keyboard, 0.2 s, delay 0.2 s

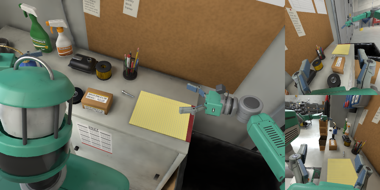R 210 580 446, -92 22 33, 36 14 92, 116. L -330 592 561, 99 8 14, 14 1 -99, 116. Base. Camera 1863, 8 79 61, 99 -11 0

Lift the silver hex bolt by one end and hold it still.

R> d2 s1 L> d2 s1 B 0 -1 0.0
